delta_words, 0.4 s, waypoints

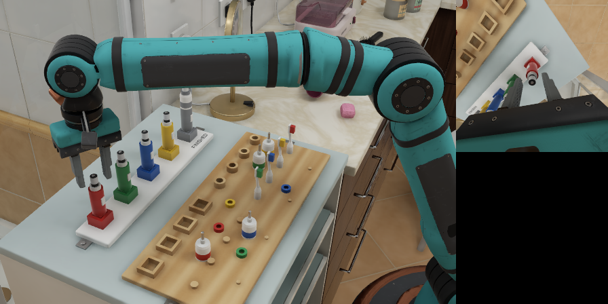R -243 618 792, 0 100 0, -85 0 -53, 40. Camera 735, 1 58 82, 100 -1 0

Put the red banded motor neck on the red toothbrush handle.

R right 47 up 43 near 22 ccw 31
